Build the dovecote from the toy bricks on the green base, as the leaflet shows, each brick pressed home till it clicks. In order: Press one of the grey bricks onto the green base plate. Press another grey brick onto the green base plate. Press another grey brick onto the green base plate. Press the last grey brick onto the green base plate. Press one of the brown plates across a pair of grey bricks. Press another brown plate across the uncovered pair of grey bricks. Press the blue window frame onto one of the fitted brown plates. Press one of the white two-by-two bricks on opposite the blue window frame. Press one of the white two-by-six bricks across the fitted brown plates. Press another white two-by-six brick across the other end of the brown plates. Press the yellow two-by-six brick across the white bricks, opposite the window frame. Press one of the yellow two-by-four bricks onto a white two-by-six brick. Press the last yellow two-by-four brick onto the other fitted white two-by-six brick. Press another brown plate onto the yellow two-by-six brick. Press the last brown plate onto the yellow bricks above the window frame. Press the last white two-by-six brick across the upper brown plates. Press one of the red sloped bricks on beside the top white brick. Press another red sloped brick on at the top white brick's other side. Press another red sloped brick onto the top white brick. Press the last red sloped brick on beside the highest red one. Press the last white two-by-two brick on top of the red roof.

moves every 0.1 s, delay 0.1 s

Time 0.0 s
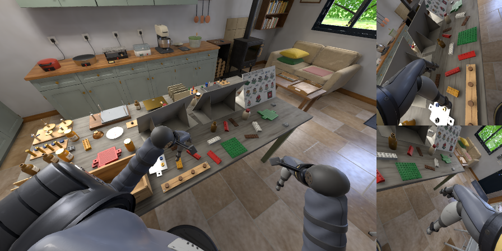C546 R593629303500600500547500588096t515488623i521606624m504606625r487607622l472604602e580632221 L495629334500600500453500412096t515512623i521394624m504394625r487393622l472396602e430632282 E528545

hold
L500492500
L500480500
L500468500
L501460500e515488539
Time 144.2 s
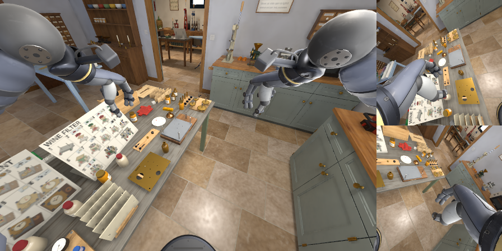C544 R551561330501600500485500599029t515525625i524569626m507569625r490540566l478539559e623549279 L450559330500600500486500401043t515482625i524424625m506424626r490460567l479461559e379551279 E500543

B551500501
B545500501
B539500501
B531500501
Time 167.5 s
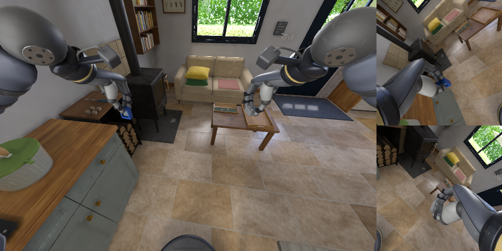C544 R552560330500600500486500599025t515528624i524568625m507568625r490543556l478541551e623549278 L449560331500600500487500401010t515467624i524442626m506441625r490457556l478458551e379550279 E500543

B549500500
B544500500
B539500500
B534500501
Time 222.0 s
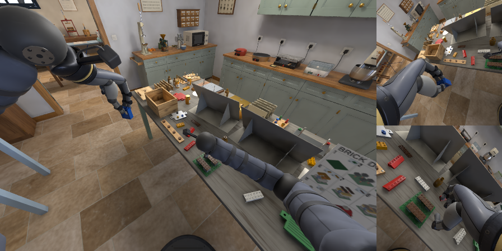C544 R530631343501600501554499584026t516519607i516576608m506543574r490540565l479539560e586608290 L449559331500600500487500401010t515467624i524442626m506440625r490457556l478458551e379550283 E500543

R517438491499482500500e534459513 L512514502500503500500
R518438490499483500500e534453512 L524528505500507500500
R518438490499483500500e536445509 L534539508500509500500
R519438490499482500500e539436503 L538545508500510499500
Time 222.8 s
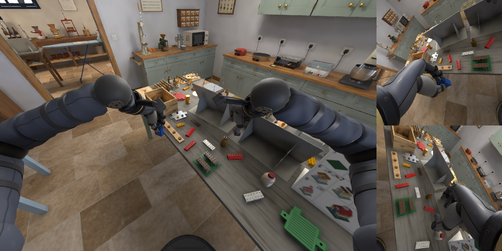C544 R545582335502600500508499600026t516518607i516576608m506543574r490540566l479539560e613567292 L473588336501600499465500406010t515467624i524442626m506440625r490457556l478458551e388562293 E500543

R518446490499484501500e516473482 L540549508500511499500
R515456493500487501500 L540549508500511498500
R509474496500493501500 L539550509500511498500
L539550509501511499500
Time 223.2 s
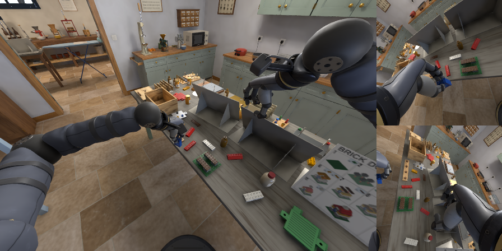C544 R552560330501600500486500599026t516518607i516576608m506543574r490540566l479539560e621553284 L492612340502600498448499415010t515467624i524442626m506440625r490457556l478458551e401577300 E500543

L538551509501510499500
L538551509501510498500e530524506
L537551508501511498500
L536551508501511499500
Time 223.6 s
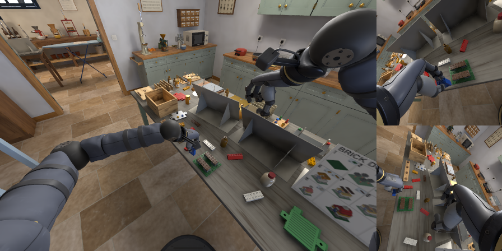C544 R552560330500600500486500599026t516518607i516576608m506543574r490540566l479539560e622553284 L507631343503600498437500423010t515467624i524442626m506440625r490457556l478458551e411585302 E500543

L533550507500510499500
L528548507501509499500
L518541505501507499500
L508532503501504499500
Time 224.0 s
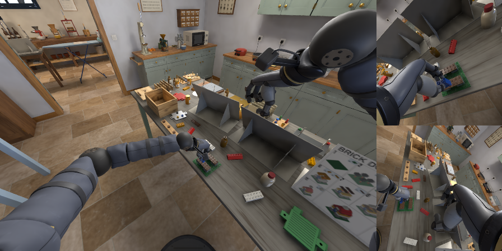C544 R552560330500600500486500599026t516518607i516576608m506543574r490540566l479539560e621553284 L521654345504600497425501434010t515467624i524442626m506440625r490457556l478458551e426597302 E500543

L502518502501502499500
hold
hold
hold
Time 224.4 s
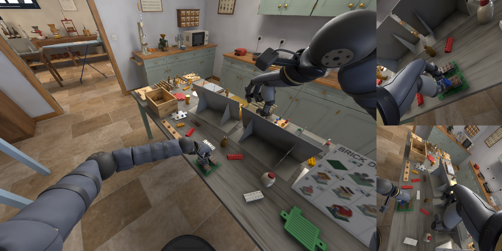C544 R552560331500600500486500599026t516518607i516576608m506543574r490540566l479539560e621553284 L522658346504600498424502435010t515467624i524442626m506440625r490457556l478458551e428599302 E500543

hold
hold
hold
L500499500
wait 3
L499504500501498501500
L499507500503496503500e503502499
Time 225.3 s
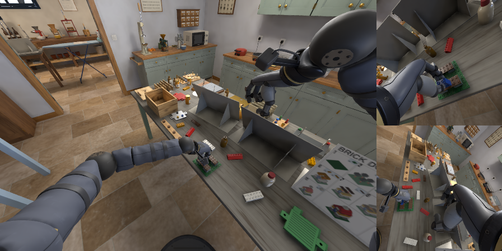C544 R552560331500600500486500599026t516518607i516576608m506543574r490540566l479539560e621553284 L522658346504600498424502435010t515467624i524442626m506440625r490457556l478458551e427599302 E500543

L499508499e503502499
L500505500501499501500e502502499
L500504499e501502499
Le500501500
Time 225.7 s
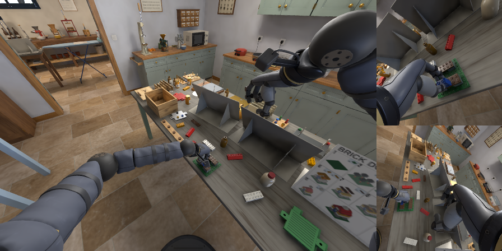C544 R552560331500600500486500599026t516518607i516576608m506543574r490540566l479539560e621553284 L521661346502600501426502432010t515467624i524443626m506440625r490457556l478458551e428600301 E500543

L499502500
hold
hold
L498501500500498500500
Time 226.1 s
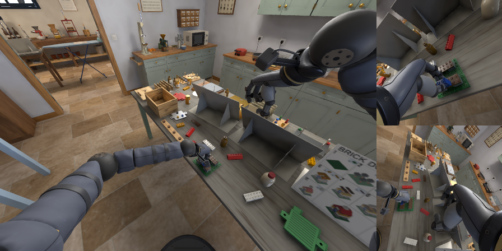C544 R552560331500600500486500599026t516518607i516576608m506543574r490540566l479539560e622553284 L521661346502600501426502432010t514467624i524443626m506440625r490457556l478458551e429599301 E500543

hold
hold
L500501500
hold
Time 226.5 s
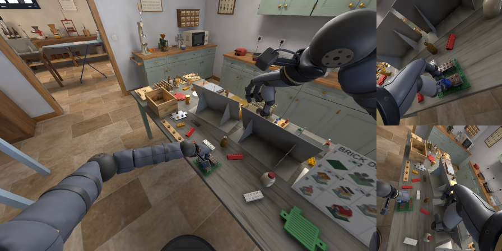C544 R552560331500600500486500599026t516518607i516576608m506543574r490540566l479539560e621553284 L521661346502600501428502431010t514467624i524443626m506440625r490457556l478458551e428600301 E500543

hold
L500504500
L500506500
hold
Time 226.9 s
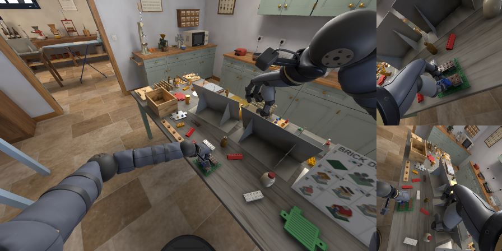C544 R552560331500600500486500599026t516518607i516576608m506543574r490540566l479539560e621553284 L521661346502600501428502431010t514467624i524443626m506440625r490457556l478458551e428600301 E500543

R500500500 Lt504480493m499509496
hold
L500502500
L500501500
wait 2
L499499500t502490497i499506498m500505498
L499498500t500499500i500500501m500501500
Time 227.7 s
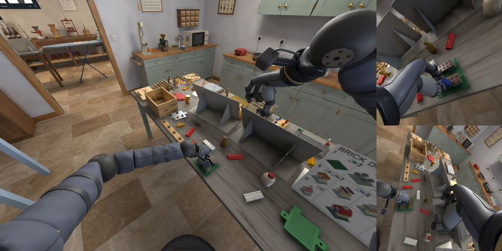C544 R552560330500600500486500599026t516518607i516576608m506543574r490540566l479539560e622553284 L521662346502600501428502431010t514467624i524443626m506440625r490457556l478458551e428600301 E500543

L500498500t500501500i500499500m500498500
Lt500502500i500497500m500497500
L500497500t500503499i500496499m500496499
L500494500t500499500i500501500m500501500
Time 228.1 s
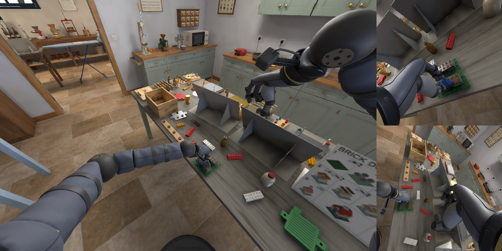C544 R552560330500600500486500599026t516518607i516576608m506543574r490540566l479539560e621553284 L521661346502600501428502431016t514470625i524440626m506438625r490457556l478458551e428600301 E500543

L497483500500499500500t500506500i500491500m500493500r500501502l500501501
L493470498500497500500t500512500i500485499m500487500r500502506l501503503
L484458496500494500500t501512500i499486499r500501504l500502504
L474451494499492500500r500503504l501501506e473479503
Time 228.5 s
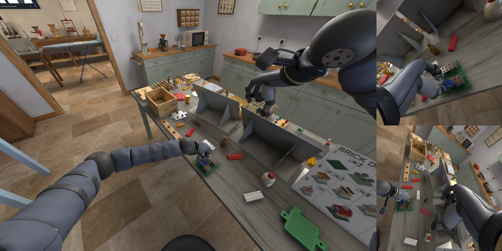C544 R552560330500600500486500599026t516518607i516576608m506543574r490540566l479539560e621553284 L519652346502600501430502429034t514478624i524429625m506428625r490459559l478460553e423596302 E500543

L467448493499490500500r500501505l500501505e469475502
L464448492499490501500m501500500
L463449492499490501500r500499503l500500502
L462449492499490501500r500500502
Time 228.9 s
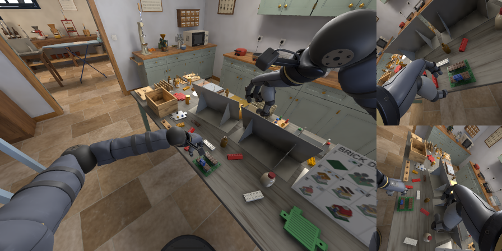C544 R552560330500600500486500599026t516518607i516576608m506543574r490540566l479539560e622553284 L507633343502600501439502421043t515483624i523424625m506424625r490460564l478461558e413589302 E500543

L461450491499490501500r500500501
L461450491499490501500e472472493
L461450491499490500500e472470491
L460450491499490500500
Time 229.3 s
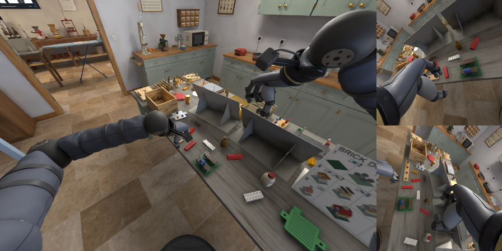C544 R552560330500600500486500599026t516518607i516576608m506543574r490540566l479539560e622553284 L491611339501600501452501412043t515483624i523424625m507424625r490460566l478461559e401578299 E500543

L460450491499490501500
L460450491499490501500
L460451491499490501500
L460451491499490501500
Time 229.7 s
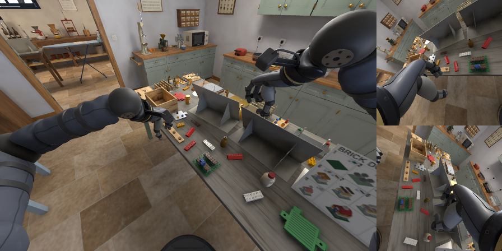C544 R552560330500600500486500599026t516518607i516576608m506543574r490540566l479539560e622553284 L472587335501600501467501406043t515483624i523424625m507424625r490460566l478461559e388564292 E500543

L459451491499490501500
L460452491499490500500
L465458492499491500500
L471465494499493501500
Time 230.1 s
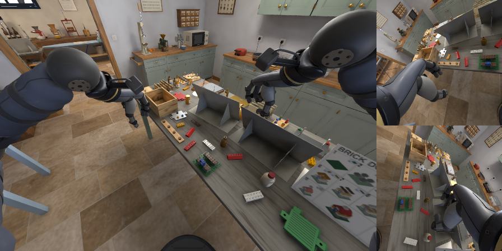C544 R552560330500600500486500599026t516518607i516576608m506543574r490540566l479539560e622553284 L457569331501600500480501402043t515483624i523424625m507424625r490460566l478461559e382557286 E500543

L483479497499496501500e494487492
Le497493496
hold
hold
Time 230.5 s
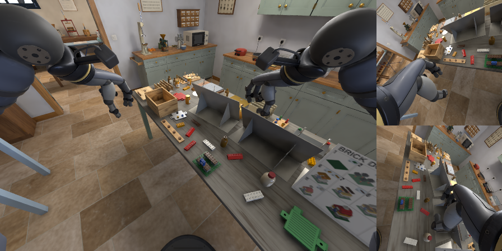C544 R552560330500600500486500599026t516518607i516576608m506543574r490540566l479539560e622552284 L449559330500600500486500401043t515483624i523424625m507424625r490460566l478461559e379551283 E500543

hold
hold
B500500503
B500500511
B500500524
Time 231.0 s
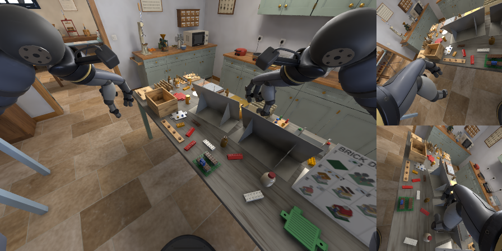C544 R552560330500600500486500599026t516518607i516576608m506543574r490540566l479539560e621552285 L449559330500600499486499401043t515483624i523424625m507424625r490460566l478461559e379551282 E500543

L498500499 B500500537
R497500500 B500500549
B500500559
R498499500 B500500567
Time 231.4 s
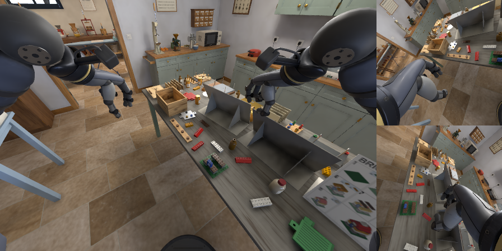C544 R552560330500600500486500599026t516518607i516576608m506543574r490540566l479539560e619552287 L449559329500600499486499401043t515483624i523424625m507424625r490460566l478461559e377551280 E500543

R499499500 L499500499 B500500572
B500500576
B500500577
L499500500500499500500 B500500577
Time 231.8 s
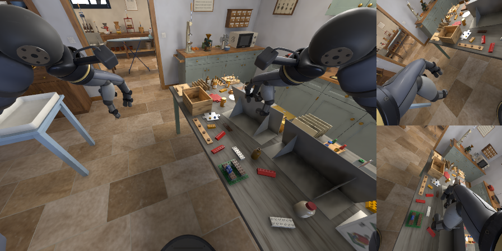C544 R551560331500600500486500599026t516518607i516576608m506543574r490540566l479539560e619552288 L448560329500600499486499401043t515483624i523424625m507424625r490460566l478461559e377551279 E500543

B500500574
R500500500500499500500 B500500570
L501499499 B500500562
R501500499500500500500 B500500553
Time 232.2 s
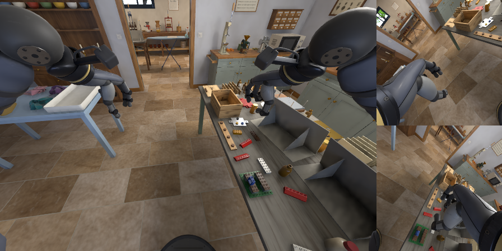C544 R551560331500600500485500599026t516518607i516576608m506543574r490540566l479539560e620552287 L448560329500600499487499401043t515483624i523424625m507424625r490460566l478461559e378551280 E500543

B500500543
R502500499 L502500500 B500500532
B500500519
L502500501500501500500
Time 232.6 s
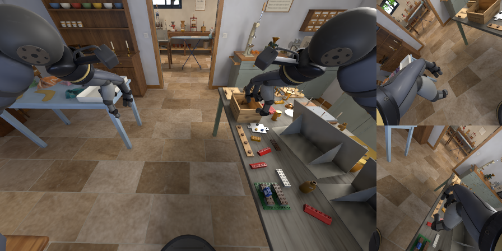C544 R552560331501600500486500599026t516518607i516576608m506543574r490540566l479539560e621552285 L449560329500600499487499401043t515483624i523424625m507424625r490460566l478461559e379551282 E500543

R502500500
hold
hold
hold
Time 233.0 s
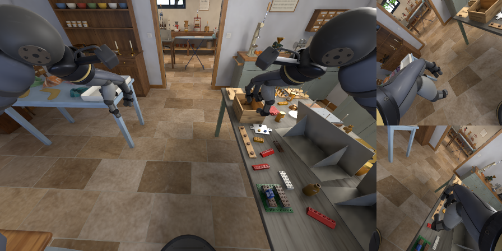C544 R552560331500600500486500599026t516518607i516576608m506543574r490540566l479539560e621552284 L449559330500600499486499401043t515483624i523424625m507424625r490460566l478461559e379551283 E500543

hold
B502500500
B506500500
B512500500
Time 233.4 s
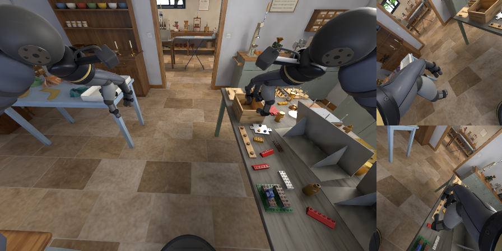C543 R552560331500600500486500599026t516518607i516576608m506543574r490540566l479539560e621553285 L449559330500600500486500401043t515483624i523424625m507424625r490460566l478461559e379551284 E500543

B518500500
B524500500
B529500500
B534500500
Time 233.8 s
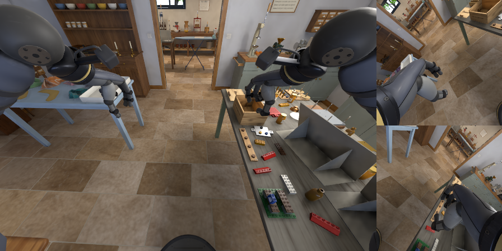C543 R552560331500600500486500599026t516518607i516576608m506543574r490540566l479539560e621553286 L449559330500600500486500401043t515483624i523424625m507424625r490460566l478461559e379551285 E500543

B540500499
B545500499
B549500500
B553500500
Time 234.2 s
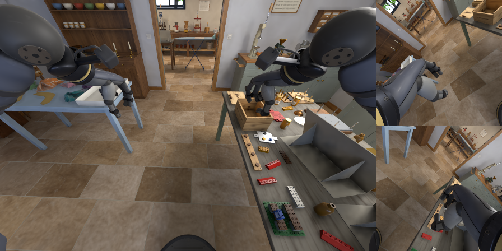C543 R552560331500600500486500599026t516518607i516576608m506543574r490540566l479539560e621553285 L449559330500600500486500401043t515483624i523424625m507424625r490460566l478461559e379551284 E500543

B557500500
B561500500
B565500500
B567500500
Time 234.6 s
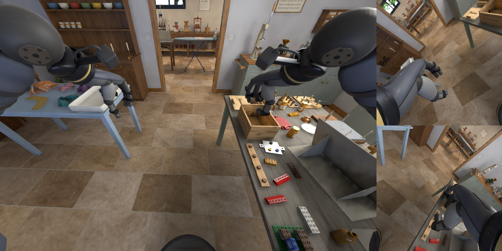C543 R552560331500600500486500599026t516518607i516576608m506543574r490540566l479539560e621553288 L449559330500600500486500401043t515483624i523424625m507424625r490460566l478461559e379551287 E500543

B569500500
B571500500
B573500500
B574500501
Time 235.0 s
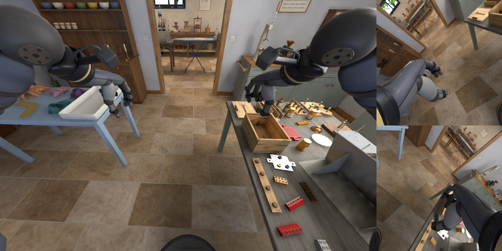C544 R552560331500600500486500599026t516518607i516576608m506543574r490540566l479539560e621552284 L449559330500600499486500401043t515483624i523424625m507424625r490460566l478461559e379551283 E500543

B575500501
B575500500
B575500500
B574500500
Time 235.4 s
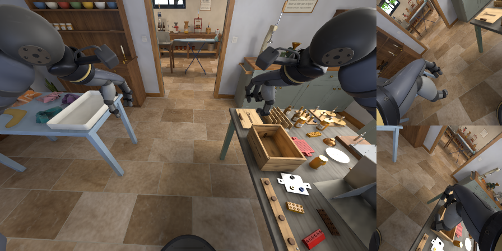C544 R552560331500600500486500599026t516518607i516576608m506543574r490540566l479539560e621552288 L449560330500600499486499401043t515483624i523424625m507424625r490460566l478461559e379551287 E500543

B572500500
B570500500
B569500500
B566500500
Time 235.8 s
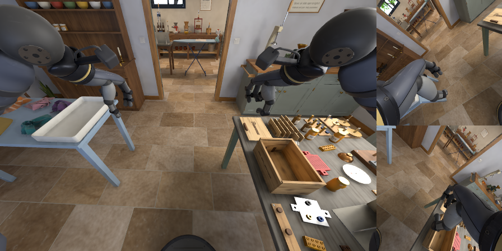C544 R552560331500600500486500599026t516518607i516576608m506543574r490540566l479539560e621552288 L449560330500600499486499401043t515483624i523424625m507424625r490460566l478461559e379551286 E500543

B563500500
B560500500
B556500500
B552500500
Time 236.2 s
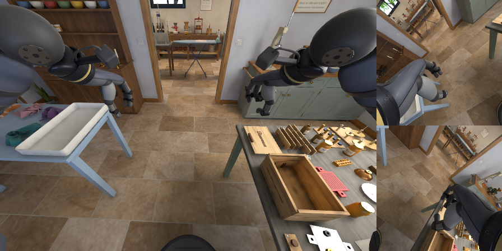C544 R552560330500600500486500599026t516518607i516576608m506543574r490540566l479539560e621552287 L449560330500600499486499401043t515483624i523424625m507424625r490460566l478461559e379551285 E500543

B547500500
B543500500
B538500501
B533500501
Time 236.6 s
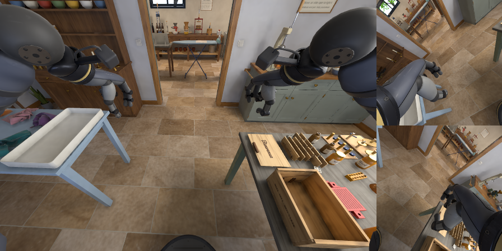C544 R552560330500600500486500599026t516518607i516576608m506543574r490540566l479539560e621552284 L449560329500600499486499401043t515483624i523424625m507424625r490460566l478461559e379551282 E500543

B527500500
B521500500
B516500500
B510500500
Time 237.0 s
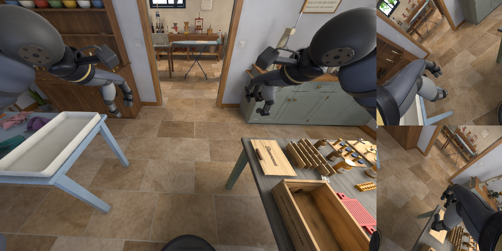C544 R552560330500600500486500599026t516518607i516576608m506543574r490540566l479539560e621552284 L449560329500600499486499401043t515483624i523424625m507424625r490460566l478461559e379551282 E500543

B505500500
B503500500
B507500500
B513500500
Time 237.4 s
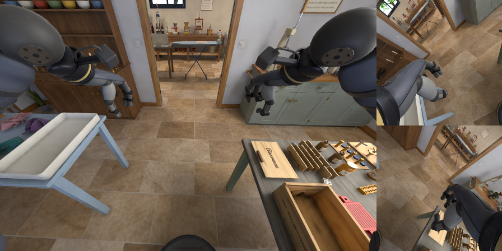C543 R552560331500600500486500599026t516518607i516576608m506543574r490540566l479539560e621552285 L449559330500600499486500401043t515483624i523424625m507424625r490460566l478461559e379551284 E500543

B519500500
B525500500
B531500500
B536500500
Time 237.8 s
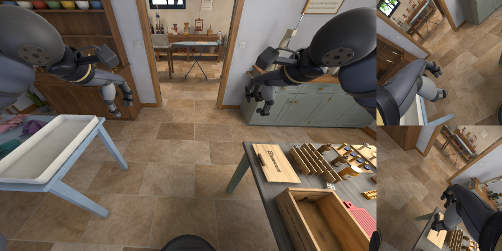C544 R552560331500600500486500599026t516518607i516576608m506543574r490540566l479539560e621552286 L449559330500600500486500401043t515483624i523424625m507424625r490460566l478461559e379551285 E500543

B540500500
B545500500
B550500500
B555500500
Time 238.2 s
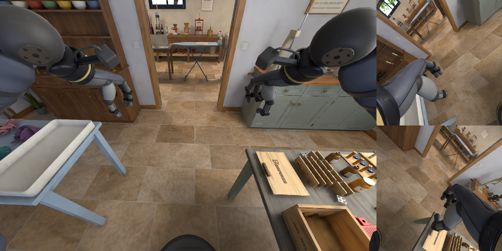C543 R552560331500600500486500599026t516518607i516576608m506543574r490540566l479539560e621553288 L449559330500600500486500401043t515483624i523424625m507424625r490460566l478461559e379551286 E500543

B559500500
B562500500
B565500500
B568500500
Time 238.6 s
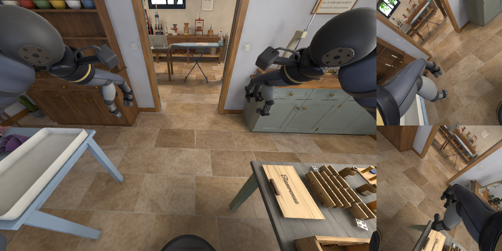C544 R552560331500600500486500599026t516518607i516576608m506543574r490540566l479539560e621552288 L449559330500600499486500401043t515483624i523424625m507424625r490460566l478461559e379551286 E500543

B570500500
B572500501
B573500501
B574500500
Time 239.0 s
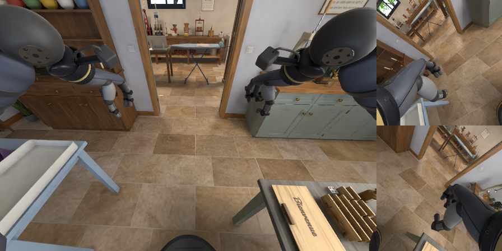C544 R552560331500600500486500599026t516518607i516576608m506543574r490540566l479539560e621552288 L449559330500600500486500401043t515483624i523424625m507424625r490460566l478461559e379551287 E500543

B574500500
B574500500
B574500500
B573500500
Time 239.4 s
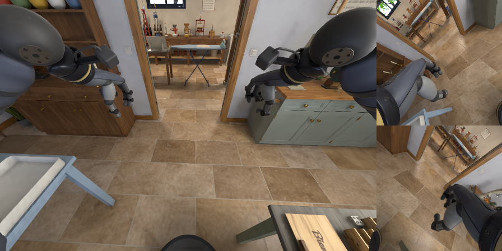C544 R552560331500600500486500599026t516518607i516576608m506543574r490540566l479539560e621552284 L449560330500600499486499401043t515483624i523424625m507424625r490460566l478461559e379551283 E500543

B572500500
B570500500
B567500500
B564500500
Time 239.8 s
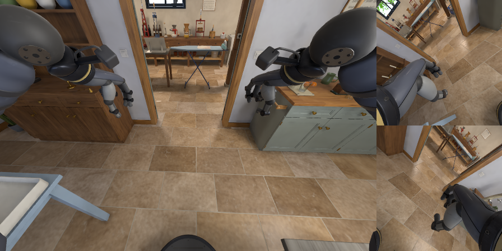C544 R552560330500600500486500599026t516518607i516576608m506543574r490540566l479539560e621552284 L449560330500600499486499401043t515483624i523424625m507424625r490460566l478461559e379551283 E500543

B561500500
B558500500
B554500501
B550500501
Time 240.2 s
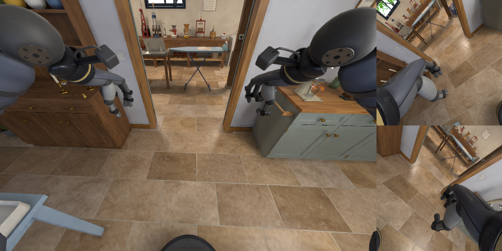C544 R552560331500600500486500599026t516518607i516576608m506543574r490540566l479539560e621552284 L449560330500600499486499401043t515483624i523424625m507424625r490460566l478461559e379551283 E500543

B545500500
B540500500
B535500500
B530500500
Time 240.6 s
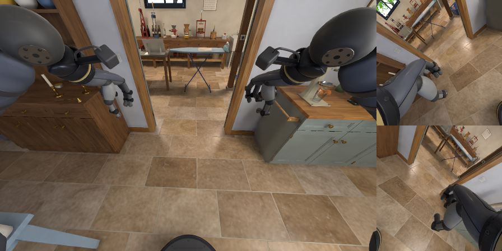C544 R552560330500600500486500599026t516518607i516576608m506543574r490540566l479539560e621552284 L449560329500600499486499401043t515483624i523424625m507424625r490460566l478461559e379551282 E500543

B524500500
B518500500
B512500500
B507500500
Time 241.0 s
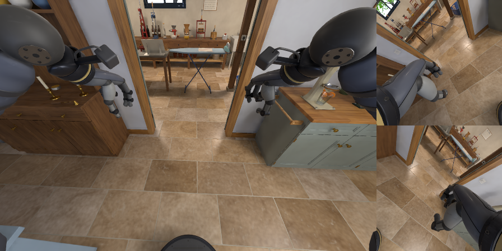C544 R552560330500600500486500599026t516518607i516576608m506543574r490540566l479539560e621552284 L449560329500600499486499401043t515483624i523424625m507424625r490460566l478461559e379551283 E500543

B503500499
B505500494
B510500487
B516500480
